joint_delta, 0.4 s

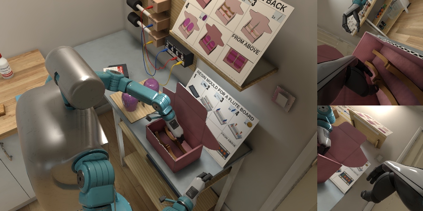R joints -19 48 3 121 11 -1 33, 465 -299 135, 72 27 -64, 61 22 77, 32, tips 15 23 124, 21 70 125, 4 70 125. L joints 61 20 -71 91 56 -55 -22, 502 -17 55, 24 4 -97, -16 99 0, 16, tips 15 -25 124, 16 -69 125, 6 -43 74. Torso joints 307. Base. Camera 43 -693 1204, 31 59 -74, 90 -44 2

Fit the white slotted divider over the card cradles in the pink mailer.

R500501501501500499500501t500500500i500500500m500500500 L576508536566550407547501t500500500i500500500m500500500 B500500500
